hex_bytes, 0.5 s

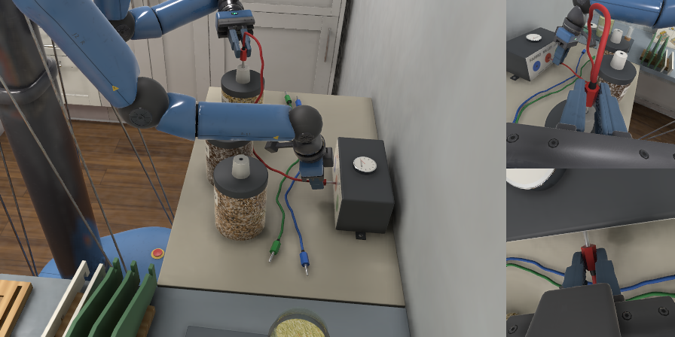R 176 824 869, 25 94 25, -7 27 -96, 17. L -8 639 1147, 24 29 -93, -97 -1 -25, 17. Base. Camera 1728, 2 67 74, 100 -3 0

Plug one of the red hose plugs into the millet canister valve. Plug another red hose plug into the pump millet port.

84E800810800800800FEF7A97F881A800800800FEC800800800
